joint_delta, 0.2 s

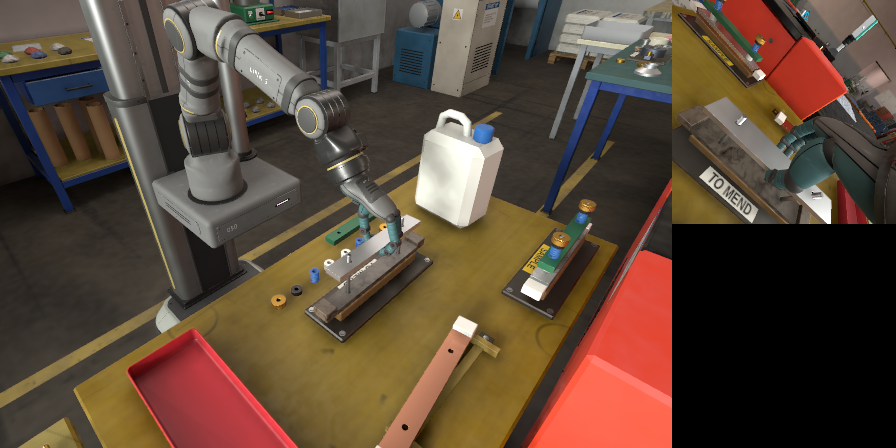R joints 24 20 25 93 -12 32 5, 582 -10 104, 0 0 -100, 100 0 0, 24, tips 12 21 104, 19 58 105, 5 58 105. Torso joints 365. Base. Camera 871 -406 497, -56 58 -59, 72 69 0

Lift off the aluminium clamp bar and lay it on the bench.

R504496503492506512494485t503525491i499487496m500489495 B500500500
